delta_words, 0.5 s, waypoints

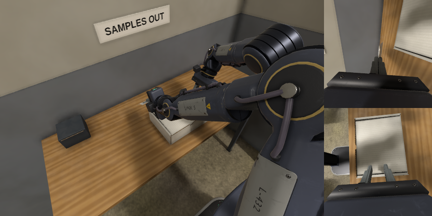R 136 532 558, -39 88 -27, -57 0 82, 33. L -77 456 473, -47 53 70, 30 85 -44, 0. Base. Camera 650, -4 73 69, 100 5 0

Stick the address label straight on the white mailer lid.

R left 1 tipaway 0 L right 108 down 3 away 18 tipaway 0 B500500500
